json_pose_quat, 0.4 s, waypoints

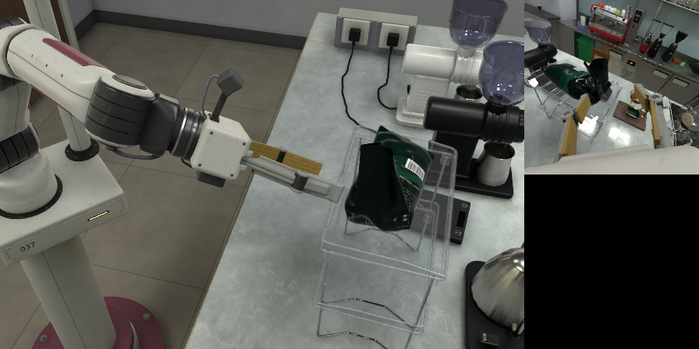R 718 322 1324, 52 75 -40, 83 -34 43, 90. Camera 1114 -41 1843, -60 40 -69, 56 83 0
{"arm": {"position": [0.718, 0.322, 1.324], "rotation": [0.128, -0.625, -0.558, -0.531], "gripper": 0.090}}

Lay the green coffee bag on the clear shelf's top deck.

{"done": true}
